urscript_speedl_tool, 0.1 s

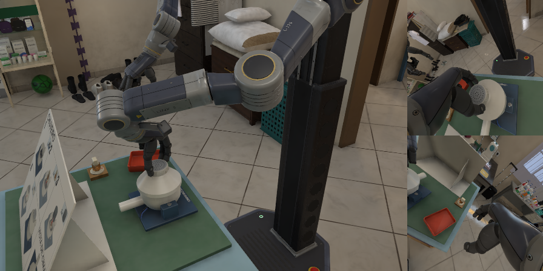R -216 449 1001, 0 100 0, -88 0 -47, 68, tips 15 6 124, 24 88 126, 6 88 125, -10 40 66, -21 39 59. L -137 512 712, 0 100 0, -38 0 -92, 53, tips 15 -12 125, 24 -80 126, 6 -79 125, -10 -40 66, -22 -39 60. Base. Camera 666, -2 52 86, 100 3 0

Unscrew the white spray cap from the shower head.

speedl(in_tool([0.000, 0.000, 0.000, 0.00, 0.00, 0.00]), a=5) # right
rq_move(75) # right
set_thumb([0.000, 0.000, 0.000]) # right
set_index([0.000, 0.000, 0.000]) # right
set_middle([0.000, 0.000, 0.000]) # right
set_ring([0.000, 0.000, 0.000]) # right
set_little([0.000, 0.000, 0.000]) # right
speedl(in_tool([-0.005, 0.000, 0.006, 0.00, 0.00, 0.00]), a=5) # left
rq_move(121) # left
set_thumb([0.000, 0.039, 0.000]) # left
set_index([0.000, 0.012, 0.000]) # left
set_middle([0.000, -0.020, 0.001]) # left
set_ring([0.000, 0.000, 0.000]) # left
set_little([0.000, 0.000, 0.000]) # left
set_base([0.000, 0.000, 0.00])
